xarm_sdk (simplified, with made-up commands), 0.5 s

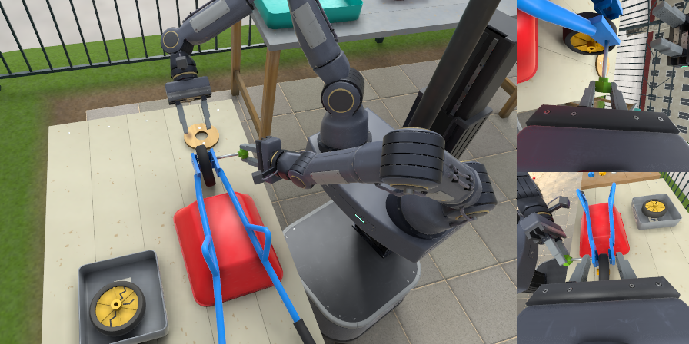R 452 -329 915, 23 78 -58, 95 -30 -3, 48. L 354 -242 836, 16 -87 -46, -15 -48 86, 26. Base. Camera 787 340 1652, -40 -48 -78, -81 58 6
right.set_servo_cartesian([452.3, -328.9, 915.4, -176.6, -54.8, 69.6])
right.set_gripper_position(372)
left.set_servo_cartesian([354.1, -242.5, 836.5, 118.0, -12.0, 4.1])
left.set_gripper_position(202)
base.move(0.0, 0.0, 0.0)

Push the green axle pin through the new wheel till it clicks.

right.set_servo_cartesian([448.4, -339.3, 901.8, -174.5, -54.9, 67.2])
left.set_servo_cartesian([354.2, -242.6, 836.4, 118.0, -12.0, 4.1])
left.set_gripper_position(0)
base.move(0.0, -0.1, 0.0)
